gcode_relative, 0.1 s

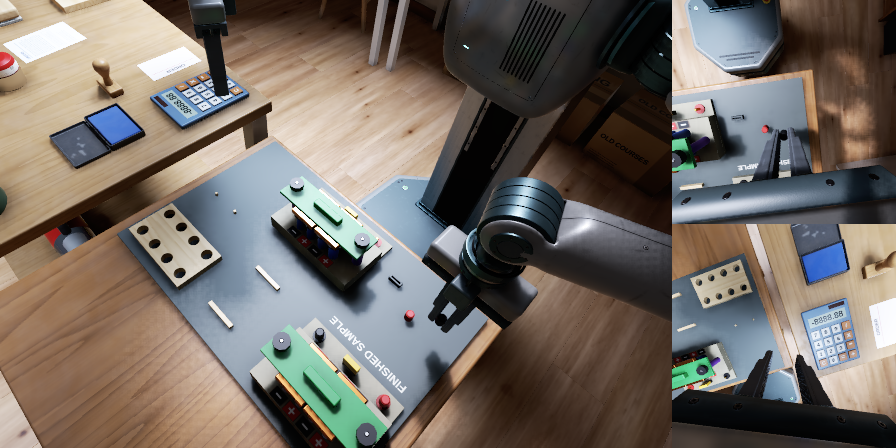R 523 -317 196, 0 0 -100, -42 -91 0, 42. L 510 236 87, 0 0 -100, -4 100 0, 14. Camera 825 264 662, -44 -37 -82, -73 68 8

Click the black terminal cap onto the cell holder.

T2 G91 G1 X-3.7 Y-21.7 Z6.8 A0.0 B0.0 C0.0 S0.0
